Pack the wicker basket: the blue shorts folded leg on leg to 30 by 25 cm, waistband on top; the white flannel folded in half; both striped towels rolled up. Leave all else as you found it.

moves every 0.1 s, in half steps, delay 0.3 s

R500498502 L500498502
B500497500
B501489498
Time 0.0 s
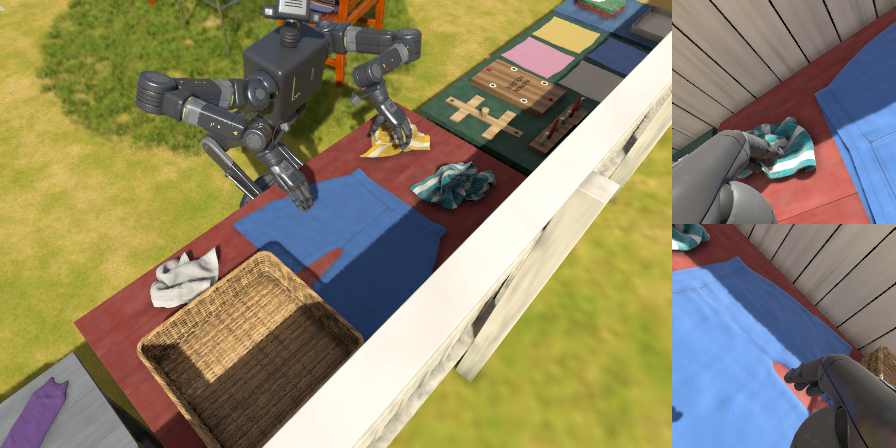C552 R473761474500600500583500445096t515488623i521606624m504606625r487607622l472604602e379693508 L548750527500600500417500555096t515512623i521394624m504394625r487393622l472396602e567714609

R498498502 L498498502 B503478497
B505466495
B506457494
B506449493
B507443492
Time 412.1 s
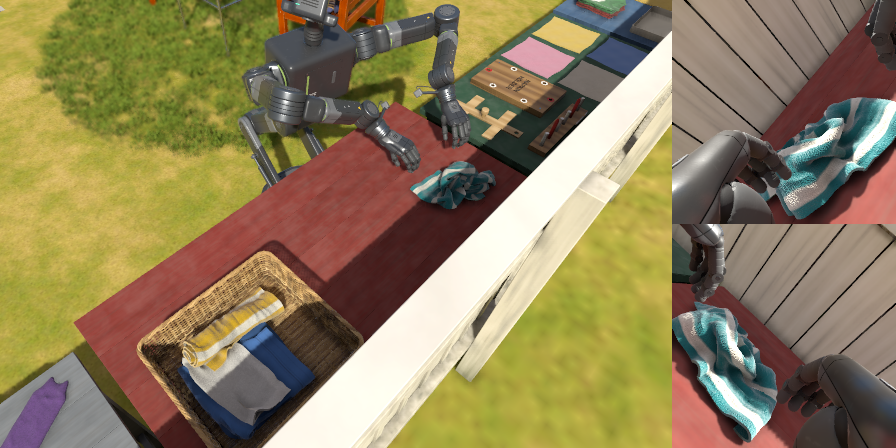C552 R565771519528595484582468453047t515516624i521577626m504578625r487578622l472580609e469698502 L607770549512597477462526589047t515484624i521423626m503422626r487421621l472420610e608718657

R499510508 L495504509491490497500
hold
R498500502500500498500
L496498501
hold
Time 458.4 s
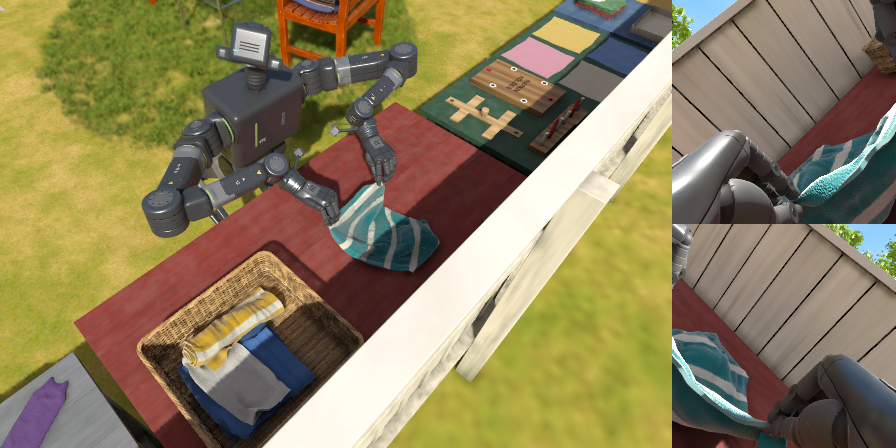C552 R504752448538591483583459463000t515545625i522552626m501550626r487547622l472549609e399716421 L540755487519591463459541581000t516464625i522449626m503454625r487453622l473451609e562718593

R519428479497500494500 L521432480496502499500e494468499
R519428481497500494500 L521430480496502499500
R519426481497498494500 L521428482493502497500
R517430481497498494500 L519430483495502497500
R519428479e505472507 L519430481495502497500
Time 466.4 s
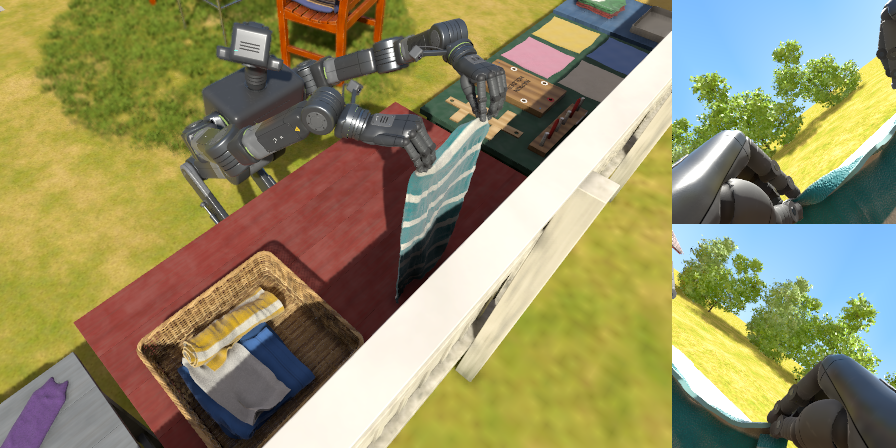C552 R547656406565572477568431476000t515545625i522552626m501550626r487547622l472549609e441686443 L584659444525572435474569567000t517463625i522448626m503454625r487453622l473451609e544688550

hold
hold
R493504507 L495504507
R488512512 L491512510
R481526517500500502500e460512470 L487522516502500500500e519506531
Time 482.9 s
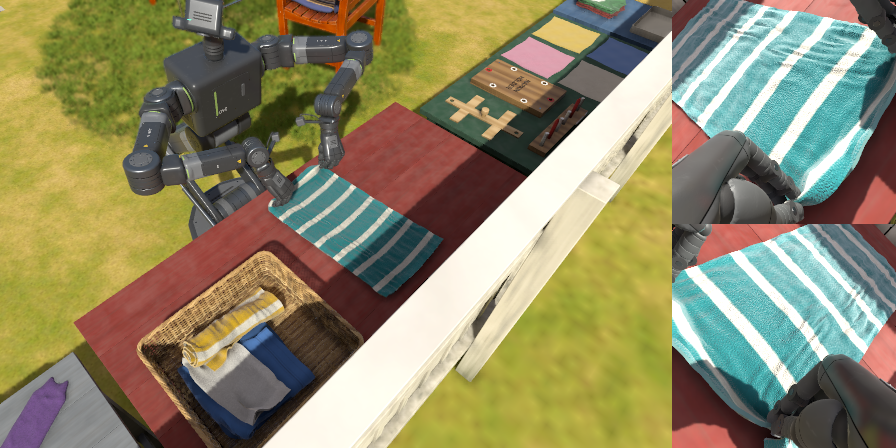C552 R458783492475594524587533464000t514546625i522552626m501550627r487547622l472549609e375722459 L494785532475594524460467586000t518464625i522449626m506453625r487453622l473451609e525722615

R516516485520500521500 L512512490521500519500
R514518486519500519500 L511514490519500519500
R514520487519500517500 L511514490517500517500m499510495
R511516490514500514500 L507512493514500514500
R507512493510500511500 L505508495512500510500
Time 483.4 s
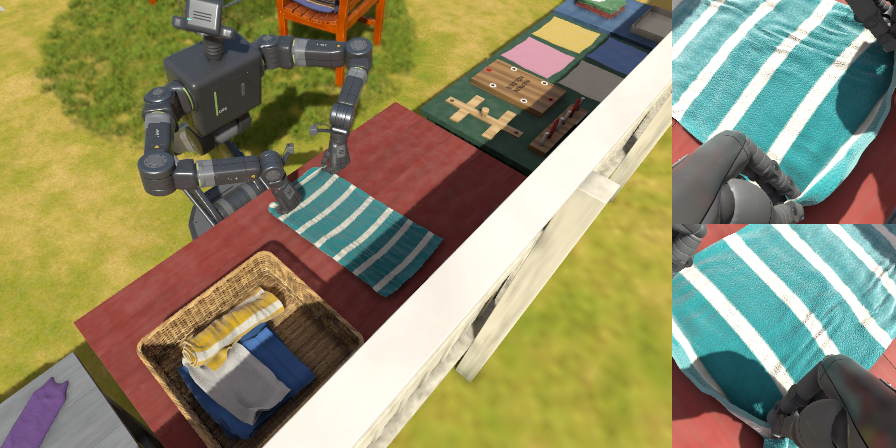C552 R461786489459583539580553471000t514546625i522552626m501551627r487547622l472549609e383724461 L496786530459583539468447579000t518464625i522449626m506454625r487453622l473451609e524724608

hold
hold
hold
R502496498500500502500 L502496498500500500500
R505496495 L507496495
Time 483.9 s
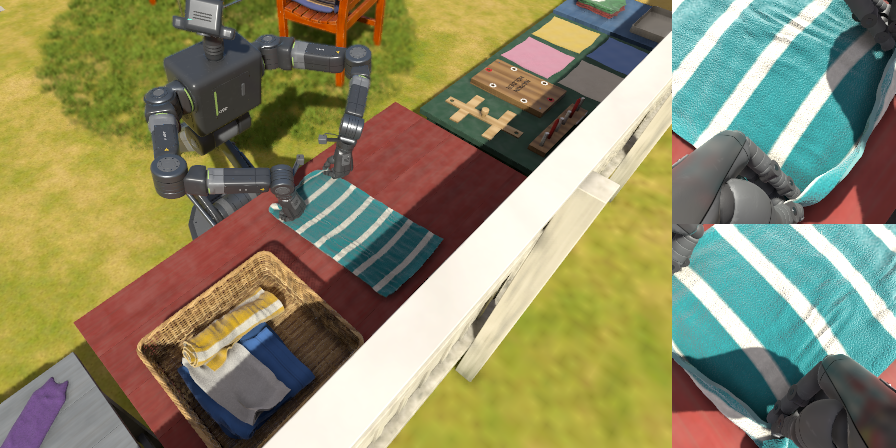C552 R463789487452574547574563476000t514546625i522552626m501551627r487547622l472549609e390728462 L497789528452574547473437573000t518464625i522449626m505454625r487453622l473451609e523728602

R511494490503500504500 L514494489503500504500
R512494488 L518494487
R514494487503500504500 L519494483503500504500
R514498487503500504500 L519498483503500504500
R514500487 L521502482
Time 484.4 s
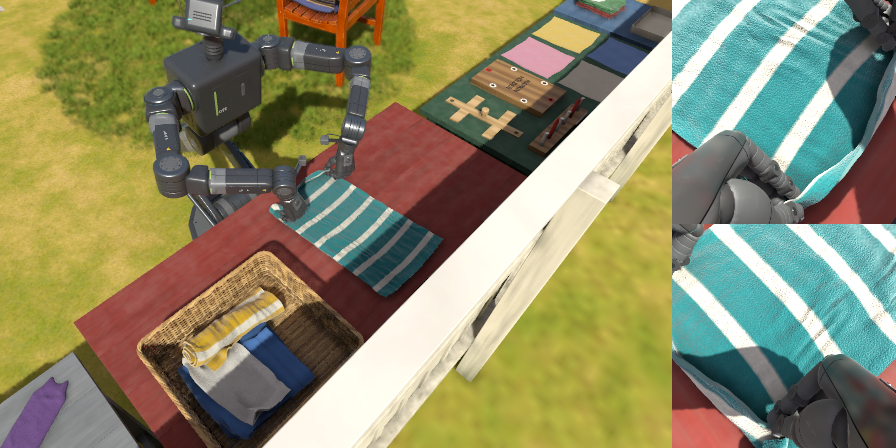C552 R465788486451573547573564477000t514546625i522552626m501551627r487547622l472549609e391728463 L499788527451573547474436573000t518464625i522449626m505454625r487453622l473451609e523728601

R512504486502500502500 L520504486502500502500
R509504490 L514504487
R505504495 L511502492502500500500
hold
R500498500
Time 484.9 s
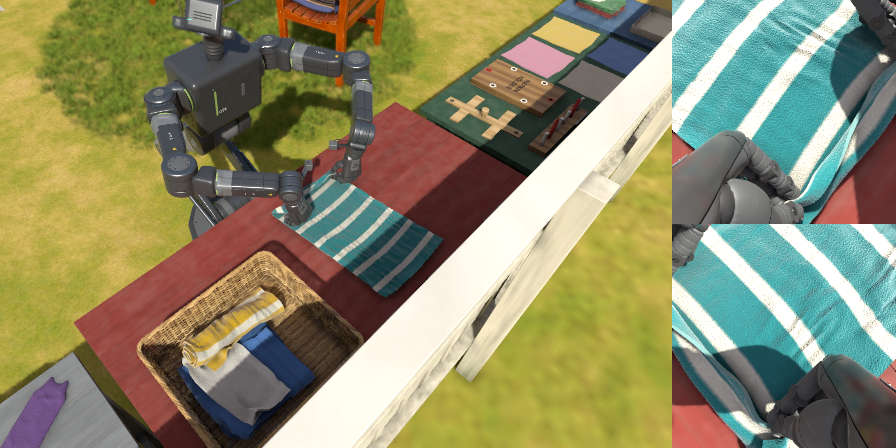C552 R468788482449571549572566478000t514546625i522552626m501551627r487547622l472549609e396729464 L504788523449571548476434571000t518464625i522449626m505454625r487453622l473451609e522729596

hold
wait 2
R498496502498500498500t505532484i497480491m503491495r500502500l499503500 L500498500498500498500t502466483i497519491m500506496r500497500l499498500
R500496500495500495500t502508496i499497498m502503498r499511501l498512502 L500496500493500495500t499486493i499501498m499490500r499489501l497488502
R500494500490500489500t501481500i501518500m502520500r499523502l499524501 L500494500490500489500t498511499i499481500m499472503r499471502l498476501e504486512
R500494498486500486500t502474501i501523500m501526500r500523500l501524500 L500492500486500486500t497522500i499477500m499472501r499470501l500476500
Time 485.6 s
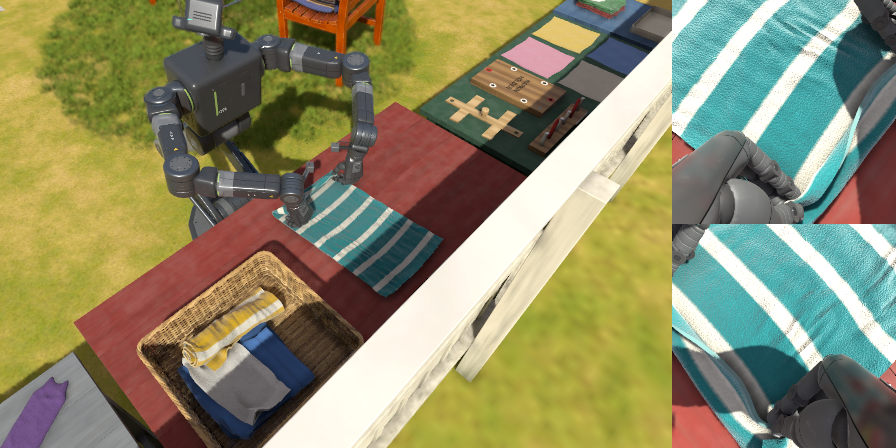C552 R469789482449571549572566478000t514546625i522552626m501551627r487548622l472549609e397730465 L505789522449571549475434571000t517464625i522449626m505454625r487452622l473451609e521730594

R500492500483500483500t503470500i498521499m502522499r501515499e476482492 L502492498485500484500t498526501i499481499m500477499r501481499
R504496497483500483500t500481499i498513499m502517498r501511498l502509499 L504498497483500483500t499514500i500488499m500482498r501489498l502491499
R505500495483500483500t499492499i499504499m502514498r501512499l501505499 L505502495483500483500t500504500i500495499m500486499r501492498l501495499
R505500495483500483500m502510499r500511499 L507502495483500483500t501499500r501494498
R505498493483500483500 L509500492483500483500m500492501r500496499
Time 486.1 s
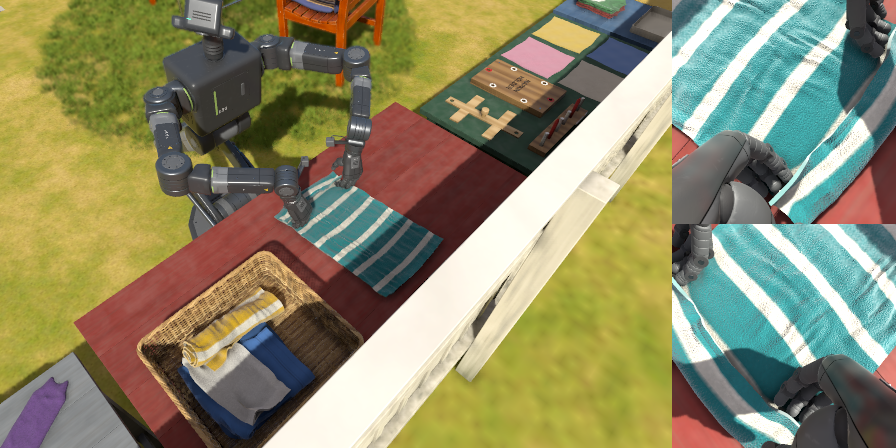C552 R469788481457580541578556472040t516520625i521575626m504574625r488572622l472576610e393728463 L506788521457580542469444577043t515484624i521425626m504426624r487425622l471424610e522727598

R509496492483500481500m500505501 L511496490483500483500r500498500
R509492492483500483500m500502501 L510492488483500483500i500501500m500496501r499502501
R509486494483500483500m499500502r500501500 L508488488483500483500m500498501r499503501
R504480499483500483500m499495501r500497501 L503482491481500483500m500501501r500503501
R500476502483500481500m499494501r500495501 L495476497481500483500m500506501
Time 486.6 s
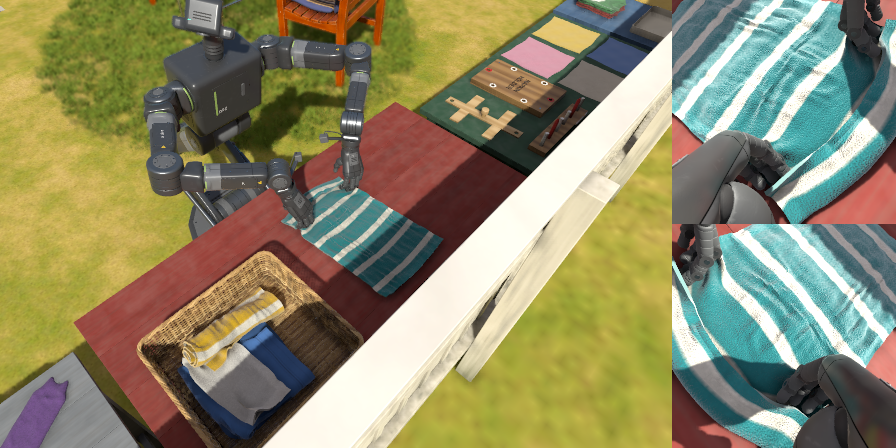C552 R472788479471592528586538465051t515515624i521578625m505585624r488584621l473580609e387725461 L509788518471591528462462584050t515484624i521422625m504416624r488418620l472420609e523725603

R497474507483500481500m499495500 L490472500481500481500m500507500e501478516
R497472509483500483500 L489472498483500481500m500505500r500501500e500480514
R499474508483500483500 L489474498483500483500e500484512
R499476508483500483500m500499500 L489476498483500483500
R498478511483500483500 L486478498483500483500
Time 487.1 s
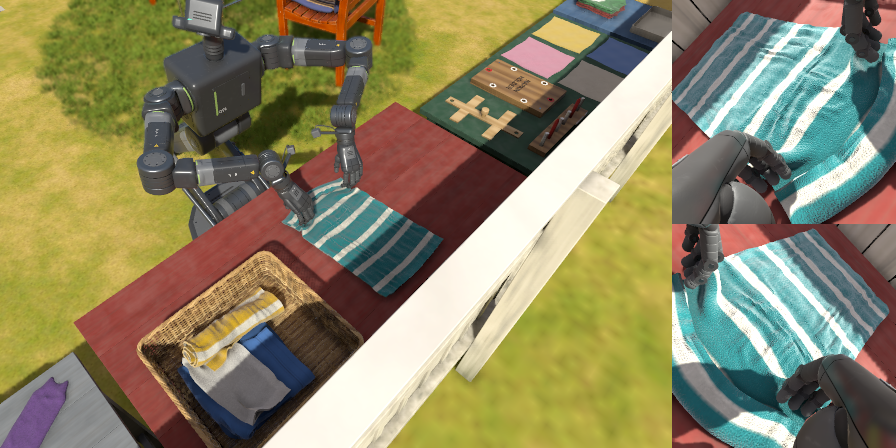C552 R473784478484597516590521461048t515515624i521578625m504579625r488579622l473580609e383723461 L509783516484598515458479588047t515484624i521423625m504421625r488421621l472420609e524723607

R495480517483500483500e486490498 L482480501483500483500
R491484522481500483500e490492500 L476484504483500483500
R488486524481500483500e483496497 L471484507483500483500
R485486529483500483500e483502497 L465486508483500483500
R481488532483500483500 L463488510483500483500
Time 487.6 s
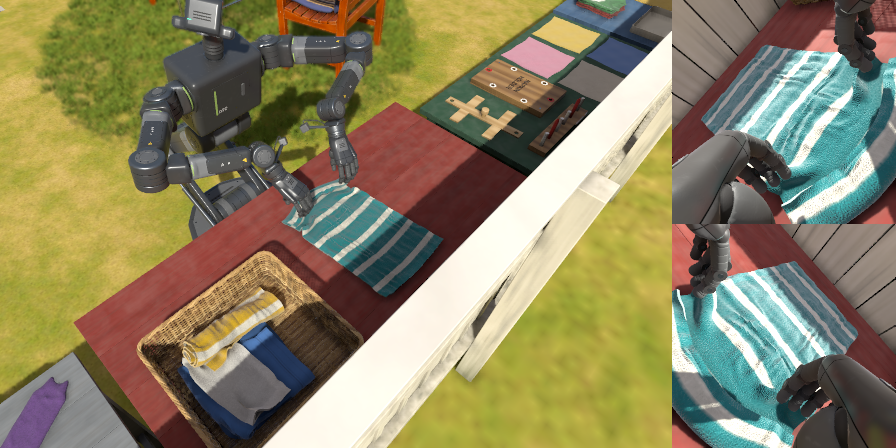C552 R474779480499600502591502460047t515515624i521578625m504578625r488579622l473580609e378720460 L507779515498600502456498590047t515484624i521423625m504422625r488422621l472420609e524720610

R480488536483500483500 L462490513483500483500
R479492534483500485500 L462490515483500485500
R483494529488500488500 L465492512488500488500
R488496522492500491500 L475494508490500491500
L485496505
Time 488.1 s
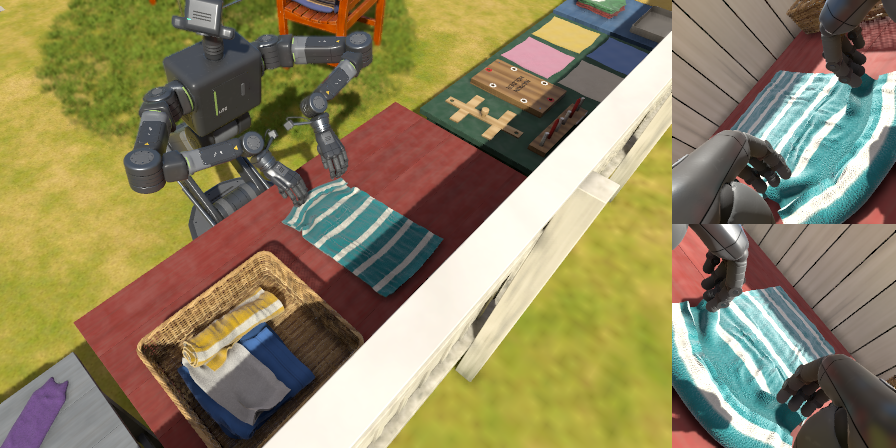C552 R470776487515598486590481461047t515515624i521578625m504578625r488579622l473580609e375721460 L498776517514598486457519588047t515484624i521423625m504422625r488422621l472420609e524721611

R497498507498500498500
hold
hold
hold
R500504490 L510506498500500498500
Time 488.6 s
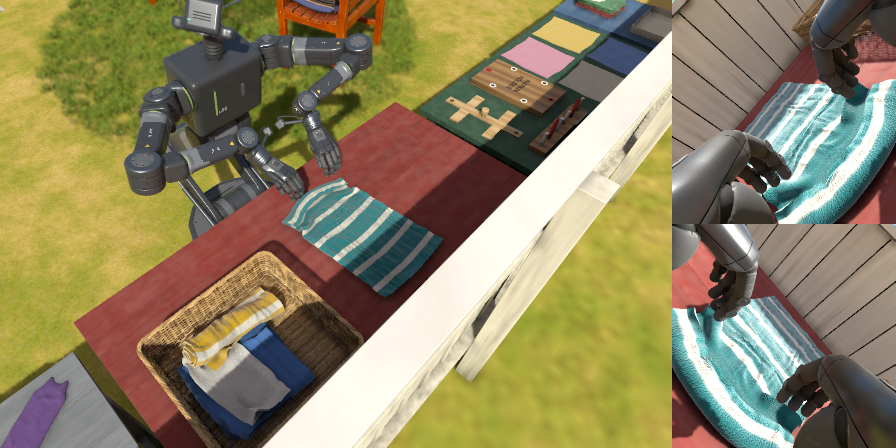C552 R468775490519597482589475462047t515515624i521578625m504578625r488579622l473580609e375722459 L495775518518597482458524588047t515484624i521423625m504422625r488422621l472420609e524722610

R501512480498500498500 L520514499497500496500
R501526467495500495500 L532528497495500495500e505516515
R503536467495500493500 L532536497495500493500
R500546478495500493500e489530498 L524546498495500493500
R498548490493500493500e500530500 L508550501493500495500
R498544500 L500544502493500495500
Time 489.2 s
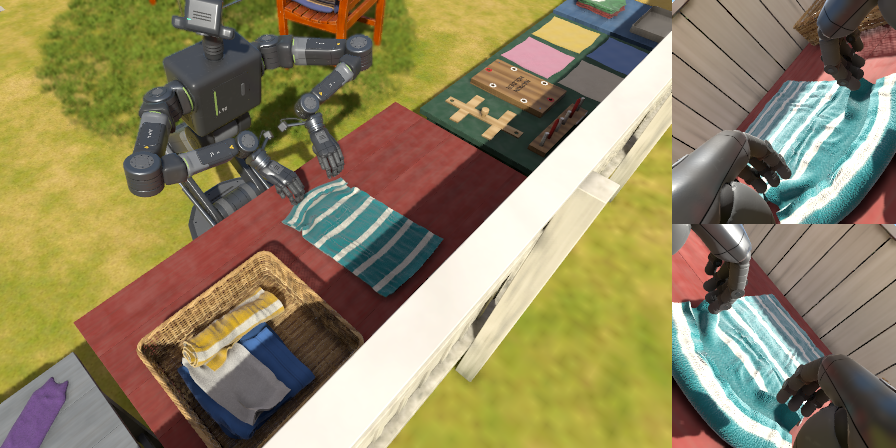C552 R469778487520596481589474462047t515516624i521578625m504578625r488579622l473580609e374724459 L498778517520596481459526587047t515484624i521423625m504422625r488422621l472420609e525724611

R497534505495500497500 L497534505
R499516504 L496516503
hold
L498498500
R498498500
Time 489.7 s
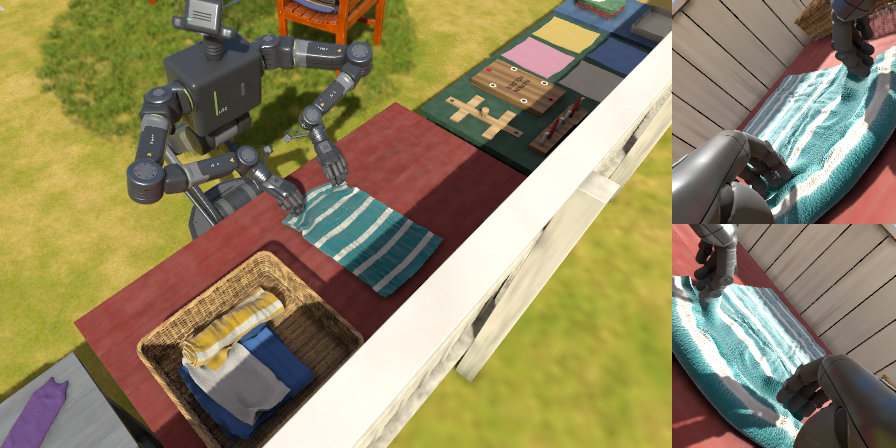C552 R469788483524594476587468463047t515516624i521578625m504578625r488579622l473580609e373731459 L501788517524594476460532586047t515484624i521423625m504422625r488422621l472420609e525731612

hold
Rt500505500i500495500m500495500r500495500l500495500 Lt500496500i500504500m500505500r500505500l500505500
R500500500 L500498502
Ri500495500m500495500r500495500l500495500 Lt500496500i500504500m500505500r500505500l500505500
Rt500503500i500495500m500495500r500495500l500495500 L500500502t500496500i500504500m500505500r500505500l500505500
Rt500503500i500495500m500495500r500495500l500495500 Li500504500m500505500r500505500l500505500
Rt500503500i500495500m500495500r500495500l500495500 Lt500496500i500504500m500505500r500505500l501505500
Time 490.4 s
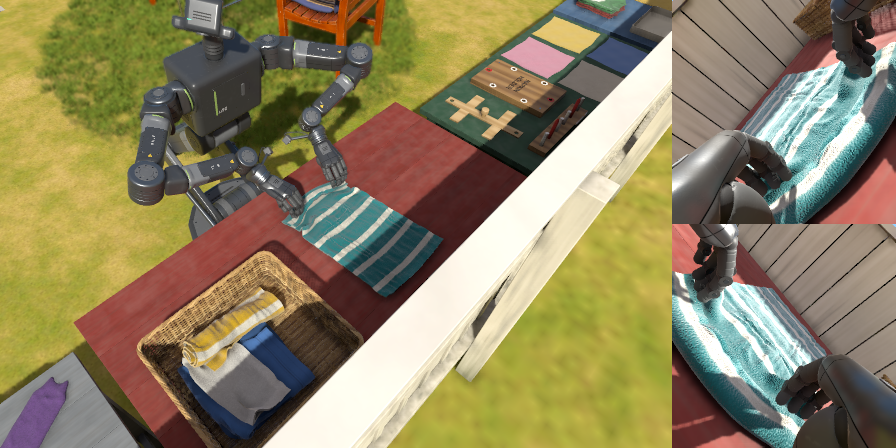C552 R469789483524594476587468463039t515519624i521573625m504573625r488574622l472576609e373732459 L501789517524594476460532586040t515481624i521426625m504426625r488426621l472425609e525732612

Rt500504500i500495500m500495500r500495500l500495500 Lt500496500i500504500m500505500r500505500l501505500
Rt500504500i500495500m500495500r500495500l500495500 Li500504500m500505500r500505500l500505500
Rt500504500i500495500m500495500r500495500l500495500 Lt499496500i500504500m500505500r500505500l500505500
Rt500504500i500495500m500495500r500495500l500495500 Lt499496500i500504500m500505500r500505500l500505500
Rt500504500i500495500m500495500r500495500l500495500 Lt500496500i500504500m500505500r500505500l500505500
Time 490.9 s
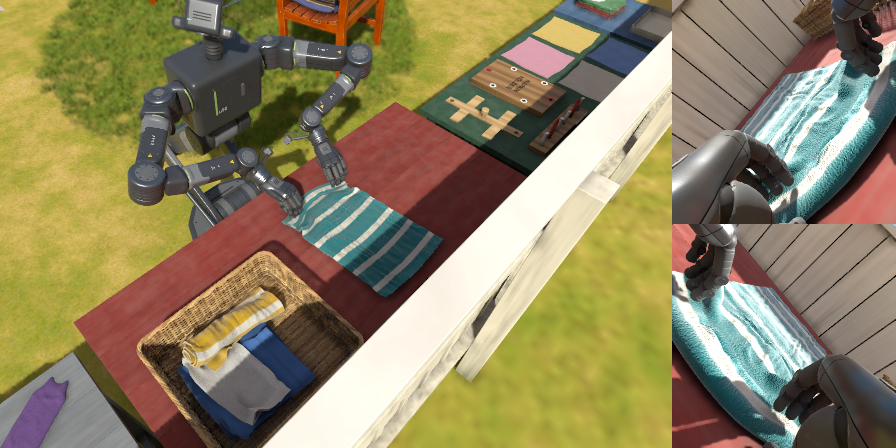C552 R469789483524594476587468463028t515523624i521566625m504567625r488568622l472569609e373732459 L501790517524594476460532586029t516476624i521432625m504433625r488433621l473431609e525732612

Rt500504500i500495500m500495500r500495500l500495500 Lt500496500i500504500m500505500r500505500l500505500
Rt500504500i500495500m500495500r500495500l500495500 Lt500496500i500504500m500505500r500505500l500505500
Rt500504500i500495500m500495500r500495500l500495500 Lt500495500i500504500m500505500r500505500l500505500
Rt500505500i500495500m500495500r500495500l500494500 Lt500495500i500504500m500505500r500505500l500505500
Rt500505500i500495500m500495500r500495500 Lt500495500i500504500m500505500r500505500l500506500
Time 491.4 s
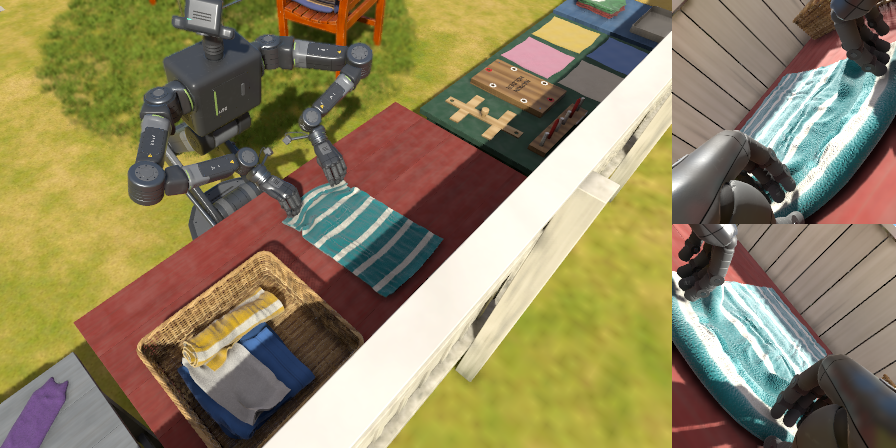C552 R469789483524594476587468463014t515529624i521559625m504559625r488560622l472561609e373732459 L501790517524594476460532586016t515471624i521438625m504441625r488441622l472439609e525732612

Rt500505500r500496500l501497500 Lt500495500i500504500m500505500r500505500l500506500
Rt500505500i500496499m500496500r500496500l501497500 Lt500495500i500504500m500505500r500505500l501505500
Rt500505500i500495499m500495500r500495500l500496500 Lt500495500i500505500m500505500r500504500
Rt500505500 Lt500495500i500505500
Rt500506500 Lt500494500i500505500
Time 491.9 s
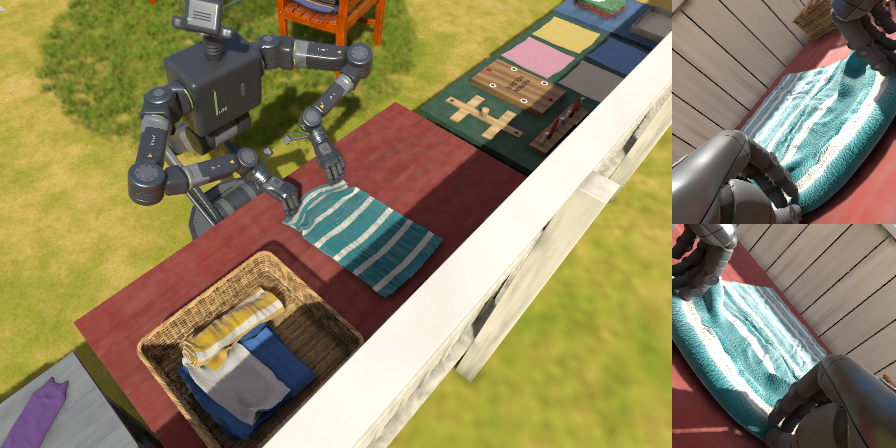C552 R469789483524594476587468463000t515536624i521551626m504551625r488552622l472553609e373732459 L501790517524594476460532586002t515463624i521444625m504449625r488449622l472448609e525732612

Rt500507499 Lt500494500i500505499
Rt500508499 Lt500493499
Rt501510497i499495498m500498499 Lt501484494i499509497m500505497
Rt503523490i498488494m501494496 Lt503469486i498517492m501508495
Rt505535481i497481490m501490494 Lt505460479i497523489m501511493
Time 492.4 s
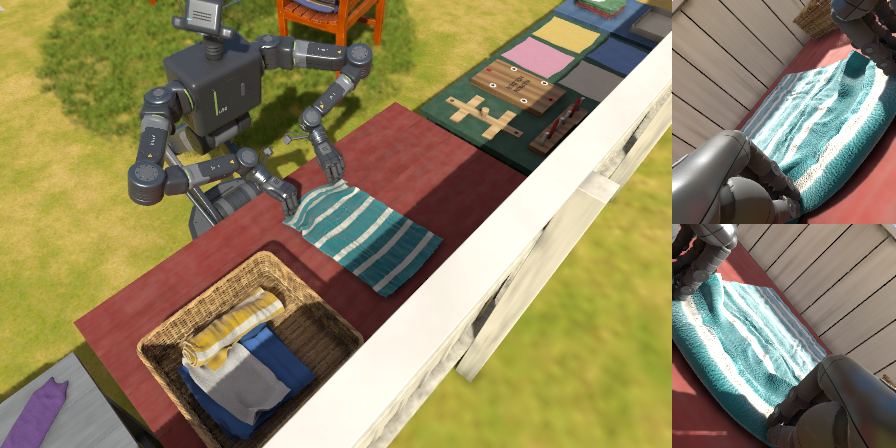C552 R469789483524594476587468463000t515539626i521548625m504547626r488547622l472549609e373732459 L501789517524594476460532586000t515459626i521449626m504453626r488453622l473451609e525732612

Rt506538479i497479490m501490494
hold
hold
L500498500
hold
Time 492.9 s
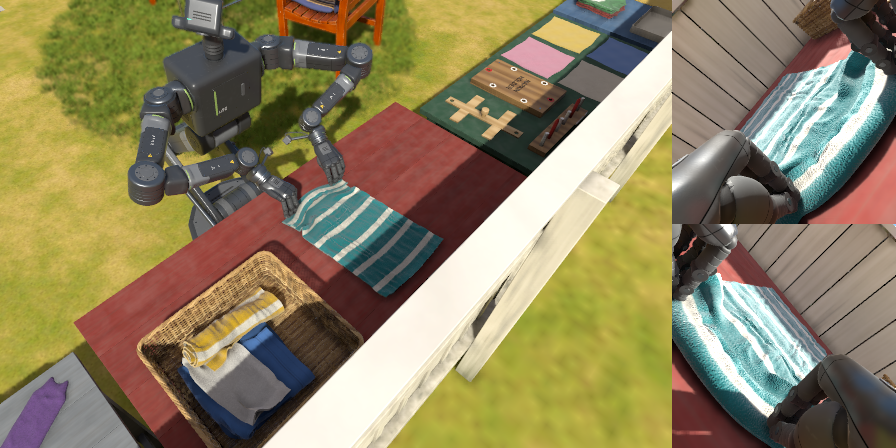C552 R469789483524594476587468463000t515543624i522548625m506547626r488547622l472549609e373732459 L501790517524594476460532586000t514454624i522449626m504453626r488453622l473451609e525732612

R500500502
L498500500
R500500500
hold
R498500500
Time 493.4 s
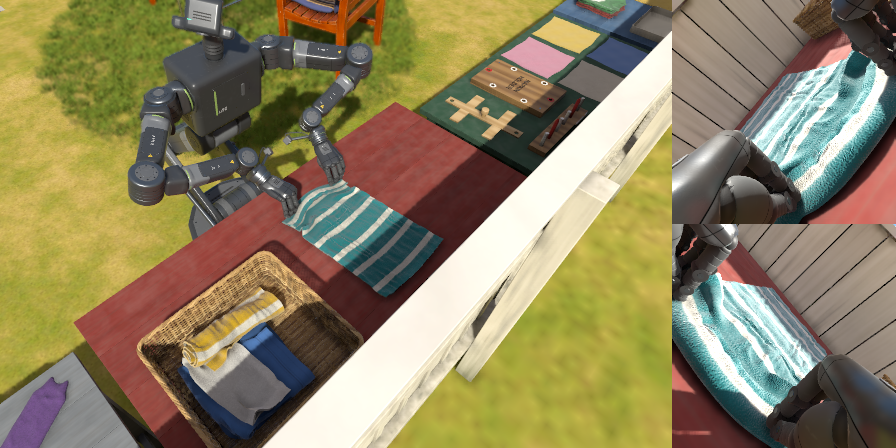C552 R469790483524594476587468463000t514544624i522548625m506547626r488547622l472549609e373732459 L501790516524594476460532586000t514453624i522449626m504453626r488453622l473451609e525732612

L500500500
hold
R500500500
hold
L500500502
